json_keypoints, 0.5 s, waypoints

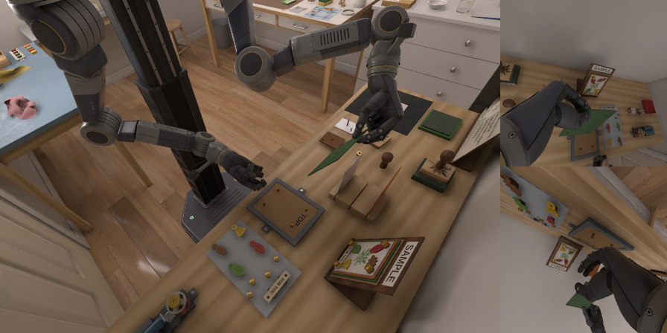R 404 -59 922, 86 -2 50, 49 22 -84, 20, tips 15 29 124, 24 64 125, 6 64 125, -10 40 66, -21 39 59. L 587 103 1078, -17 -84 -51, -88 -10 47, 0, tips 14 -41 124, 21 -52 126, 6 -52 125, -10 -43 56, -22 -41 51. Base. Camera 723 -316 1484, -50 39 -77, 71 70 -11
{"right": {"points": [300.3, -56.4, 862.2, 394.2, -62.9, 939.3, 413.9, -54.2, 905.6], "thumb": [15.1, 29.1, 124.1], "index": [23.7, 64.3, 125.4], "middle": [6.5, 64.0, 125.5], "ring": [-9.8, 40.3, 65.7], "little": [-21.0, 39.0, 59.3]}, "left": {"points": [607.6, 204.5, 1139.1, 577.9, 102.4, 1082.5, 595.4, 104.5, 1073.1], "thumb": [14.2, -40.7, 123.5], "index": [21.1, -52.1, 125.5], "middle": [5.5, -52.4, 124.7], "ring": [-10.4, -42.9, 56.2], "little": [-21.9, -41.5, 50.7]}, "base": [0.0, 0.0, 0.000]}

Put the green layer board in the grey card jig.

{"right": {"points": [294.4, -71.8, 851.3, 383.4, -48.0, 930.7, 403.5, -42.7, 896.7], "thumb": [15.1, 29.1, 124.4], "index": [23.8, 64.1, 125.4], "middle": [6.5, 64.1, 125.6], "ring": [-9.8, 40.3, 65.4], "little": [-21.2, 38.6, 60.2]}, "left": {"points": [576.4, 146.4, 1067.0, 537.0, 38.4, 1031.3, 548.9, 41.1, 1015.5], "thumb": [17.2, -63.4, 113.6], "index": [19.7, -38.5, 119.5], "middle": [5.2, -43.3, 119.8], "ring": [-10.7, -42.4, 55.9], "little": [-21.5, -41.5, 50.6]}}
